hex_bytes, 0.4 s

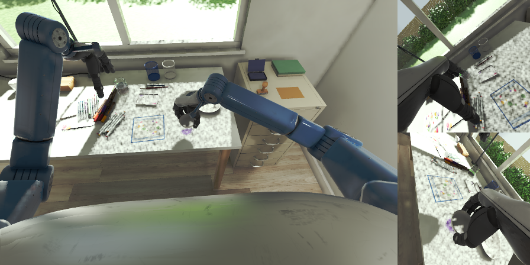R -52 639 538, 0 100 0, -76 0 65, 74, tips 21 19 176, 30 115 178, 6 114 178, -17 109 173, -39 112 155. L -393 457 601, 0 100 0, 7 0 -100, 136, tips 21 15 175, 30 -148 177, 6 -149 178, -18 -150 173, -40 -147 146. Camera 727, 0 81 59, 100 0 0

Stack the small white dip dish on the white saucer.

37A8D67FC80080080090A8008008008008008008008008008008008008008008008047FF800800800800000800800800800800800800800800800800800800800800
